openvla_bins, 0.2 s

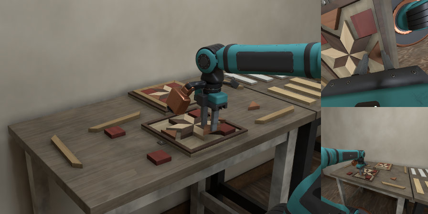R 159 58 1309, -1 92 39, 56 32 -76, 37. Base. Camera 615, 0 -92 -38

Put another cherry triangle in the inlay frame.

130 129 129 127 126 126 0 128 128 128
